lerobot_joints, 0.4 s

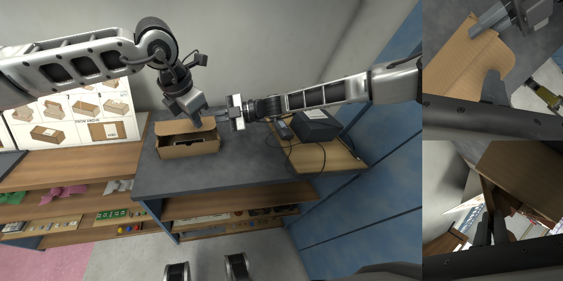R joints 102 39 -133 92 -145 -33 3, 514 -49 929, 22 93 -29, -69 -6 -72, 6. L joints 94 23 -84 100 -91 80 21, 443 -13 972, 16 -26 -95, -84 -53 0, 0. Torso joints 359. Base. Camera 120 -10 1233, 69 -9 -72, -13 -99 0
{"right_j1.pos": 102.3, "right_j2.pos": 39.2, "right_j3.pos": -132.9, "right_j4.pos": 91.5, "right_j5.pos": -144.9, "right_j6.pos": -33.4, "right_j7.pos": 2.6, "right_grip.pos": 6, "left_j1.pos": 94.2, "left_j2.pos": 22.5, "left_j3.pos": -84.2, "left_j4.pos": 100.4, "left_j5.pos": -91.0, "left_j6.pos": 79.6, "left_j7.pos": 20.9, "left_grip.pos": 0, "t1.pos": 358.9, "forward.pos": 0.0, "left.pos": 0.0, "turn_left.pos": 0.0}

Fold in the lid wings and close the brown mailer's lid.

{"right_j1.pos": 100.6, "right_j2.pos": 40.5, "right_j3.pos": -131.0, "right_j4.pos": 92.3, "right_j5.pos": -144.9, "right_j6.pos": -32.6, "right_j7.pos": -1.3, "right_grip.pos": 0, "left_j1.pos": 91.5, "left_j2.pos": 22.7, "left_j3.pos": -86.2, "left_j4.pos": 99.2, "left_j5.pos": -93.9, "left_j6.pos": 77.1, "left_j7.pos": 19.7, "left_grip.pos": 0, "t1.pos": 358.8, "forward.pos": -0.1, "left.pos": 0.0, "turn_left.pos": 0.0}
